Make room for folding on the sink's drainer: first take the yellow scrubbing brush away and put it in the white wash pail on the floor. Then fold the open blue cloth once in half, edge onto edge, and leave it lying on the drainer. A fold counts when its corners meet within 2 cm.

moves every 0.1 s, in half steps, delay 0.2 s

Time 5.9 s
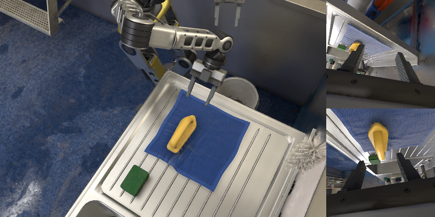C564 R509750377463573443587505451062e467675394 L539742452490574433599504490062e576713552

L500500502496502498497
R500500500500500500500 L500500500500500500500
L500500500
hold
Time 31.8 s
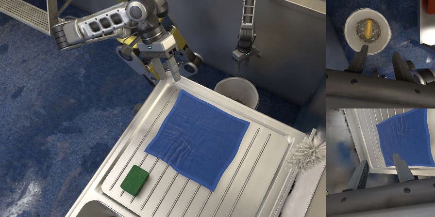C564 R488702369530582450429554546050e410693408 L572851476502598480417490446049e573752543

R477556481512498508500 L475394475490516502500e507442520
R479554481512498508500 L469400471490518500500e504452512
R479554481512498508500 L463402467488518500500e502456506
R479554481512498508500e497542480 L457406460488516500500e498456496
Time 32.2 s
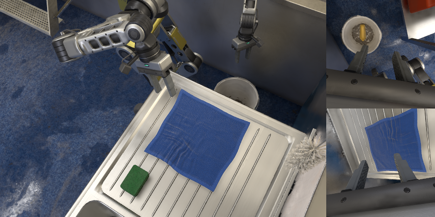C564 R484713366526586457427547549053e407701403 L568830472499596473411486456049e576738549

R479554481510498508500 L452412454488516500500e497456484
R479554479510498508500e494528494 L446418450488518500503
R479554481512498508500e492516500 L442420448488518500500
R479554483512498508500 L440422448488516498500
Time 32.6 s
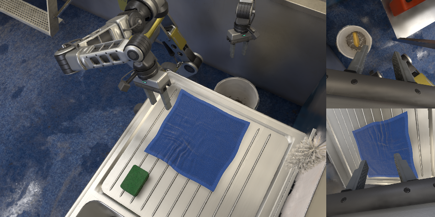C564 R479727361521592466423537551053e407711399 L558807463495593464406484471049e576728548

R479554481512498506500 L440424446488516498500
R479554481512498506500 L440424446488516498500
R479554481510498508500 L440424446488516498500
R479552481510498508500 L438428444486516497500
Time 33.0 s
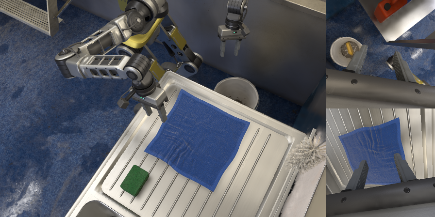C564 R474739356516595474420527553053e405714398 L545789451491590456403483485052e574721540

R479550483510500506500 L436436442486516495500e478470451
R481550483510500506500 L432448439486518495500e474474445
R481548483510498506500 L430460437484518495500e472486443
R483548483510498506500 L430476437484516495503e470494441
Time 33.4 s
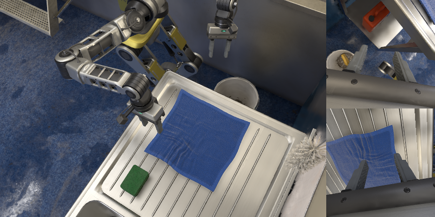C564 R469751352510598482418518554053e404715399 L531773438488585449401485499052e570715530

R483546483510498506500 L430490437484514495500e466502437
R483544483510498506500 L430502437486514495500e462504437
R483542485510498506500 L432512439486514495500e460510439
R484540487508498506500 L434518442486514493500
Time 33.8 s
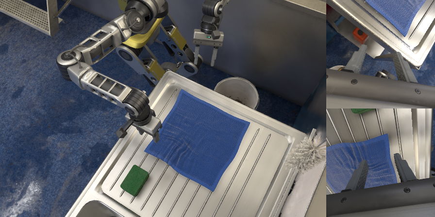C564 R465762348506599490416510554053e405717397 L516767424484580442401490513055e563713516

R486534489506498504500 L438522446486512493500
R488528490506500502503 L442520448488510496500
R492522492506500502500 L453516458490508498500
R494516494 L467512471492506498500
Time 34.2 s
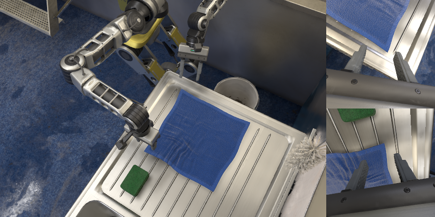C564 R462771346502600497415503553053e407719395 L501771411481574436403496524055e554716503

R496508498502500502500 L483506485494504498500
hold
hold
hold
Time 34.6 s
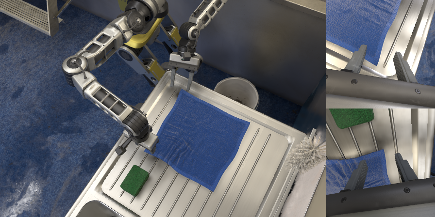C564 R460775344500600500415500553056e408720394 L493773404480571433404500529055e548719496

hold
R502518502500500500475 L502518500500500500476
R502536504 L502536502
R502544504 L502544502
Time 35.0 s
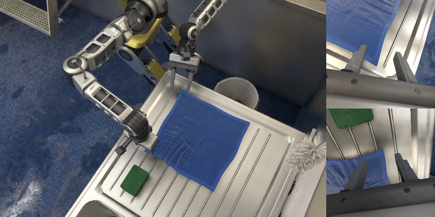C564 R460775344500600500415500553056e408721394 L493773404480571432404500529055e548719496

R502544502 L502544502
R502536502 L502536500
R500526502 L500524500
R498514502 L502518502
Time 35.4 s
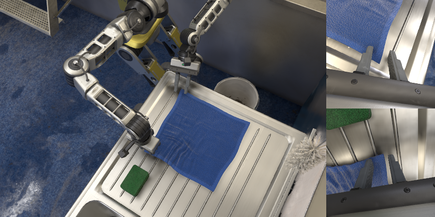C564 R461785345500600500415500553031e409721394 L494783404480571432404500529031e548724496

hold
R500514500
R500514500502498502500
hold
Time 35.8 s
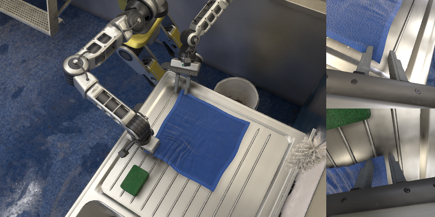C564 R461785345501600499415501553031e408720394 L494784404480569431404501529031e549726496

hold
R500512500 L502514500
R500510500502500502493 L502512500506500500493
hold
R498510502504500502493 L502510500506498500493
hold
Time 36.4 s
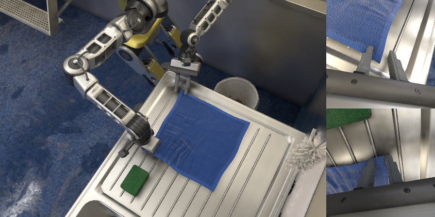C564 R461785345501600499415502553024e408721394 L494784404479570431405501530031e549726496

R498510500502500502493
L498510502502500502493
R498510500502500502496
L500512502504500500493
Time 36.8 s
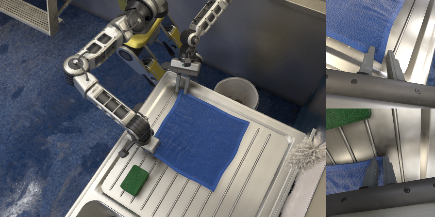C564 R461785345501600499415502553011e408721394 L494784404480570432404501529024e548725495

R498510500502498502497
L498512500504500500496
hold
L498512500504500500497
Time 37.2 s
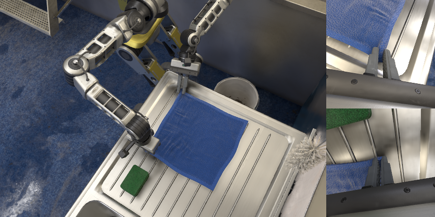C564 R461785345501600499415501552004e408721394 L494784404480570432404501529005e549725496

hold
hold
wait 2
R494494504 L494496504
R490476506500500502500 L490478506
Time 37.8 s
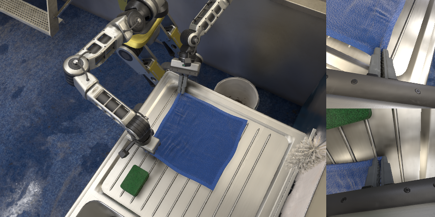C564 R461785345501600499415501552004e408721394 L494784404480570432404501529003e548725496

R486458507 L488458508500498500500
R484446511498500500500 L486446509
R482444513498500500500 L480442511500498502500
R477444515498500500500e477478525 L476444513502496500500
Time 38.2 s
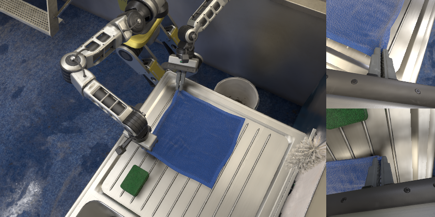C564 R459779346500600499415501552004e407718396 L492777406480571432404501528003e548722496

R471442517496500498500 L471444517
R467442519496500498500 L467442521500496500500
R467442521496500500500 L467444519
R469446521496500500500 L469448519500496500500
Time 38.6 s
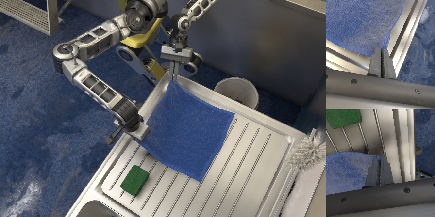C564 R453766350501600496415503552004e402712402 L486764409482571432403500526003e546714497

R473458517 L475458515
R482470511498500500500 L482468509e488476504
R492484504 L490484504
L496496502
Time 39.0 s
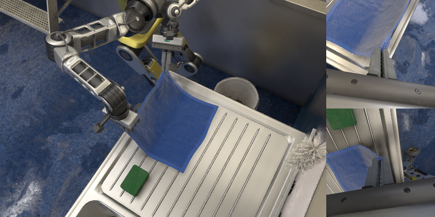C564 R447755354502600493415505552004e397707409 L480754413484571432403500524003e543707497

R498500500
hold
R500500500 L500500500
L500500500500498500500
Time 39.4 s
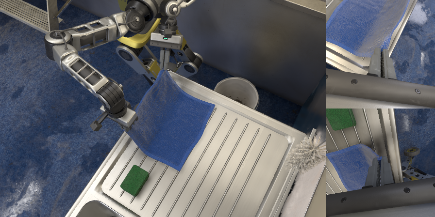C564 R446753354502600493415505552004e396706411 L479752413483571432403500524003e542705497

hold
hold
hold
hold
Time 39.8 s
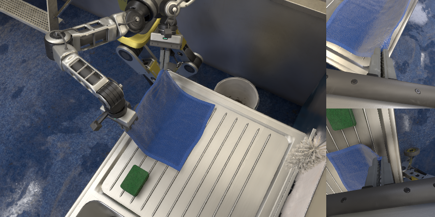C564 R446753354502600493415505552004e396706411 L479752413484571432403500523003e542705497

hold
R514506491498500498500 L514504491
R531510479 L529510481500498500500
R549516470496500500500 L543516472500496502500
R559518462494500498500 L555520466500494500500
R566520456492500498500 L563520462500494500500
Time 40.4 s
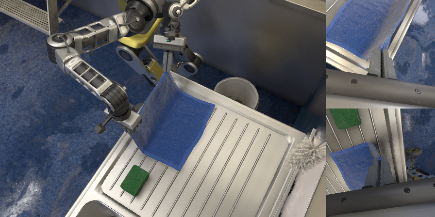C564 R450755351503600492415506552004e398707408 L483754410484571431403500522003e543707497

R568520454492500498500e546548444 L565520460500496500500
R570522457492500498500 L566522458500494500500
R568524458492498498500e556598444 L565524460500494500500
R555528462494500498500e568632448 L557528466500496500500
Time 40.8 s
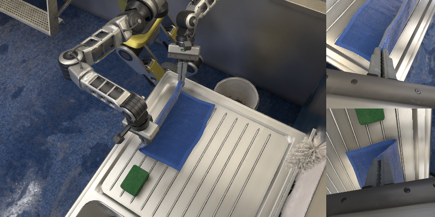C564 R465759342504599487415510552004e407715396 L497758402487571431402500519003e546712498

R545532468496502498500e571620463 L549532470500496500500
R541534473496500498500e557574480 L541536473498496500500
R541538477494500500500 L537538477498496500500
R535540479 L533540481500496500500
